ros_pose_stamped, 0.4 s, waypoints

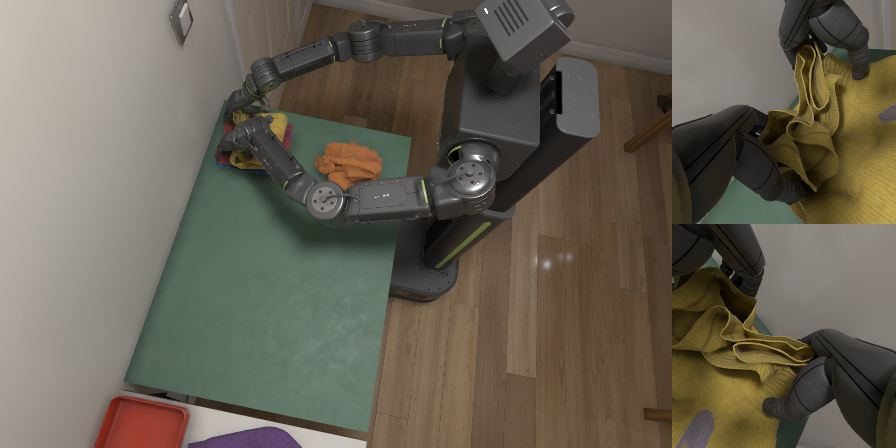R 684 -53 72, -6 -2 -100, 97 25 -6, 39, tips 12 13 104, 18 65 105, 4 65 105, -11 65 102, -23 67 92. L 666 61 70, -8 2 -100, -96 26 8, 52, tips 12 -5 104, 17 -70 106, 3 -70 106, -10 -70 103, -23 -72 92. Base. Camera 328 646 1155, 1 -36 -93, -98 -19 7
right_pose: {position: {x: 0.6838, y: -0.0532, z: 0.0720}, orientation: {x: -0.610, y: -0.792, z: 0.024, w: 0.017}}
right_gripper: {position: 0.0388}
right_thumb: {thumb_x: 0.0123, thumb_y: 0.0135, thumb_z: 0.1045}
right_index: {index_x: 0.0178, index_y: 0.0646, index_z: 0.1050}
right_middle: {middle_x: 0.0035, middle_y: 0.0651, middle_z: 0.1052}
right_ring: {ring_x: -0.0107, ring_y: 0.0653, ring_z: 0.1021}
right_little: {little_x: -0.0234, little_y: 0.0668, little_z: 0.0919}
left_pose: {position: {x: 0.6656, y: 0.0610, z: 0.0703}, orientation: {x: 0.607, y: -0.794, z: -0.030, w: 0.025}}
left_gripper: {position: 0.0517}
left_thumb: {thumb_x: 0.0122, thumb_y: -0.0053, thumb_z: 0.1038}
left_index: {index_x: 0.0172, index_y: -0.0698, index_z: 0.1057}
left_middle: {middle_x: 0.0029, middle_y: -0.0696, middle_z: 0.1057}
left_ring: {ring_x: -0.0104, ring_y: -0.0699, ring_z: 0.1025}
left_little: {little_x: -0.0231, little_y: -0.0718, little_z: 0.0918}
base: {forward: 0.0000, left: 0.0000, turn_left: 0.000}

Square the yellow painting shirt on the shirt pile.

right_pose: {position: {x: 0.6873, y: -0.0514, z: 0.0725}, orientation: {x: -0.610, y: -0.792, z: 0.012, w: 0.011}}
right_gripper: {position: 0.0389}
right_thumb: {thumb_x: 0.0123, thumb_y: 0.0128, thumb_z: 0.1040}
right_index: {index_x: 0.0178, index_y: 0.0654, index_z: 0.1056}
right_middle: {middle_x: 0.0034, middle_y: 0.0653, middle_z: 0.1051}
right_ring: {ring_x: -0.0106, ring_y: 0.0654, ring_z: 0.1021}
right_little: {little_x: -0.0229, little_y: 0.0675, little_z: 0.0919}
left_pose: {position: {x: 0.6791, y: 0.0572, z: 0.0729}, orientation: {x: 0.607, y: -0.795, z: -0.020, w: 0.018}}
left_gripper: {position: 0.0337}
left_thumb: {thumb_x: 0.0133, thumb_y: -0.0184, thumb_z: 0.1041}
left_index: {index_x: 0.0172, index_y: -0.0648, index_z: 0.1047}
left_middle: {middle_x: 0.0030, middle_y: -0.0654, middle_z: 0.1047}
left_ring: {ring_x: -0.0104, ring_y: -0.0639, ring_z: 0.1025}
left_little: {little_x: -0.0231, little_y: -0.0658, little_z: 0.0918}
base: {forward: 0.0001, left: 0.0000, turn_left: 0.000}
